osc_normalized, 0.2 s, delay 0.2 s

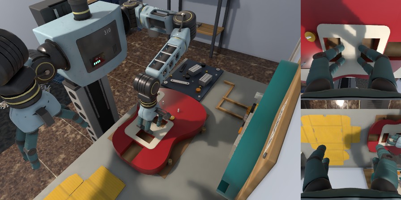R 354 -361 321, 0 0 -100, 0 100 0, 112, tips 19 -66 131, 19 66 131, -19 66 131, -19 -66 131. L 381 -58 59, 0 0 -100, 0 -100 0, 31, tips 18 25 131, 19 -23 131, -19 -23 131, -19 24 132. Base. Camera 702 -415 684, -47 53 -71, 80 60 -7

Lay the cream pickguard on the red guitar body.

[0.000, 0.000, 0.000, 0.000, 0.000, 0.000, -1.00, 0.000, 0.000, 0.000, 0.000, 0.000, 0.000, 0.000, 0.000, 0.000, 0.000, 0.000, 0.000, 0.000, 0.000, 0.000, 0.000, 0.000, 0.000, 0.16, 0.000, 0.008, 0.000, 0.000, -0.012, -0.001, 0.000, -0.012, -0.001, 0.000, 0.016, -0.003, 0.000, 0.000, 0.000]
